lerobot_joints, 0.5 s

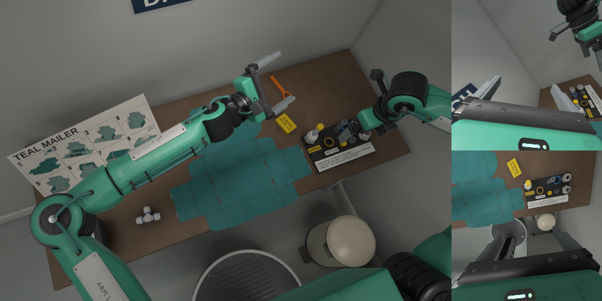R joints 126 74 -109 122 -73 98 -132, 443 -371 380, 0 0 -100, 0 -100 0, 110. L joints 94 22 -89 100 40 -6 11, 611 -176 494, 29 -96 -3, -70 -19 -69, 110. Torso joints 700. Base. Camera 270 161 1163, 30 -19 -94, -36 -93 8
{"right_j1.pos": 125.8, "right_j2.pos": 73.7, "right_j3.pos": -108.7, "right_j4.pos": 122.1, "right_j5.pos": -73.4, "right_j6.pos": 98.1, "right_j7.pos": -132.1, "right_grip.pos": 100, "left_j1.pos": 94.4, "left_j2.pos": 22.0, "left_j3.pos": -89.3, "left_j4.pos": 99.6, "left_j5.pos": 39.8, "left_j6.pos": -5.7, "left_j7.pos": 10.9, "left_grip.pos": 100, "t1.pos": 700.5, "forward.pos": 0.0, "left.pos": 0.0, "turn_left.pos": 0.0}

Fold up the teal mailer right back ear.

{"right_j1.pos": 125.8, "right_j2.pos": 73.6, "right_j3.pos": -108.7, "right_j4.pos": 122.0, "right_j5.pos": -73.4, "right_j6.pos": 98.1, "right_j7.pos": -132.0, "right_grip.pos": 100, "left_j1.pos": 95.3, "left_j2.pos": 22.1, "left_j3.pos": -89.5, "left_j4.pos": 101.3, "left_j5.pos": 58.7, "left_j6.pos": -41.0, "left_j7.pos": 33.8, "left_grip.pos": 100, "t1.pos": 700.5, "forward.pos": 0.0, "left.pos": 0.0, "turn_left.pos": 0.0}
